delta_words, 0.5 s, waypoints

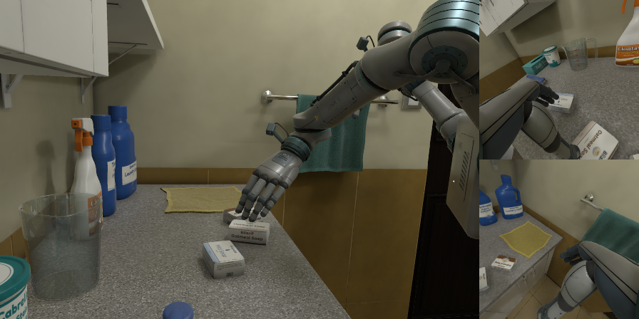R 269 32 917, -27 93 -26, -41 13 90, 93, tips 15 -10 122, 21 103 119, 4 105 123, -13 105 119, -28 101 98. L 39 222 702, -32 94 11, 49 6 87, 93, tips 15 7 122, 21 -101 120, 4 -102 123, -13 -103 120, -29 -99 100. Camera 321, 1 17 98, 100 -4 0

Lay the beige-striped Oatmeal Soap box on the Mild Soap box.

R right 0 tipaway 0 L right 24 down 11 away 36 tipaway 2 ccw 18 tipright 1t500500500m500500500r500501500l500500500
